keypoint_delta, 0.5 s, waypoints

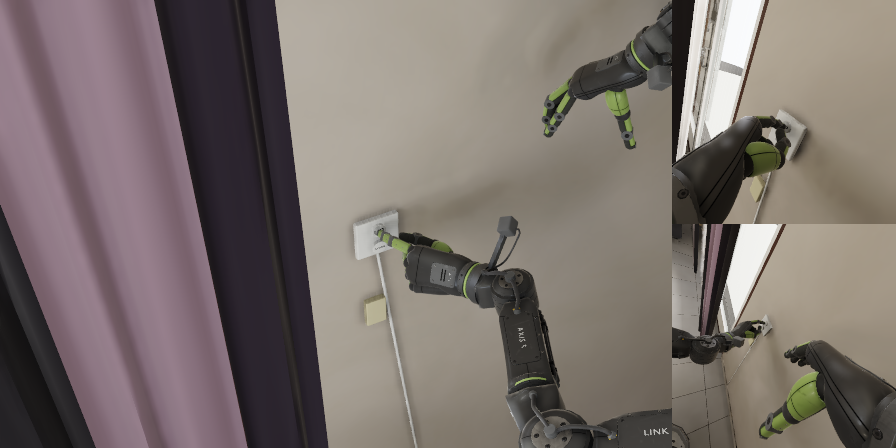R 319 871 1137, 0 100 0, -93 0 37, 96, tips 15 -12 123, 21 106 124, 4 106 125, -13 107 122, -28 104 102. L 65 1113 1174, -21 42 88, 96 25 11, 0, tips 33 -78 94, 29 -110 121, 5 -41 64, -10 -37 58, -22 -37 54. Camera 2146, -4 67 74, 100 6 0

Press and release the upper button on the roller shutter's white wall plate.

R501499497499499501499499501 L496500509500499501500499501t500500501i500500500m500500501r500500500l500500500
